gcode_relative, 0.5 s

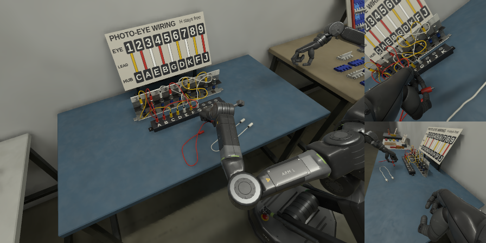R 434 -269 163, -27 38 -88, 82 58 0, 9, tips 17 30 106, 18 64 107, 6 44 74, -10 40 66, -21 39 60. L 502 319 59, 2 -7 -100, -98 19 -3, 2, tips 18 -34 106, 19 -57 108, 7 -45 63, -10 -43 56, -22 -42 51. Base. Camera 50 787 785, 56 -37 -74, -60 -80 -6

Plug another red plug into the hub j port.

T1 G91 G1 X0.2 Y-0.3 Z-0.2
T2 G91 G1 X30.5 Y-40.0 Z15.8 A20.3 B-5.8 C-25.2 S0.0
T2 M100 (thumb) -0.1 -1.3 0.1
T2 M100 (index) -0.1 1.4 0.0
